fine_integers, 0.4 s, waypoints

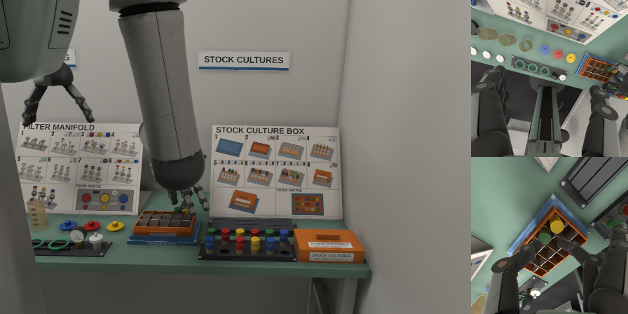R 433 -287 90, -3 -1 -100, -83 -56 3, 24, tips 0 -22 145, 23 95 136, 0 20 147, -23 95 135. L 486 14 334, 0 0 -100, 0 -100 0, 126, tips 0 76 145, 23 -74 147, 0 -74 147, -23 -74 147. Base. Camera -487 -270 529, 93 -18 -32, -19 -98 1
43304,-28741,8970,27526,-14719,-326,2388,0,-2155,14510,2303,9496,13556,0,2002,14651,-2303,9461,13522,48555,1355,33357,-31406,3,46,12610,0,7575,14485,2303,-7409,14653,0,-7409,14653,-2303,-7409,14653,0,0,0

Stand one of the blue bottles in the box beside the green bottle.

29062,-35365,9058,27697,-14946,-77,2444,0,-2183,14505,2303,10310,12861,0,1990,14646,-2303,10238,12896,48482,1308,33390,-31410,1,52,12610,0,7576,14485,2303,-7410,14652,0,-7410,14652,-2303,-7410,14652,1,-1,2
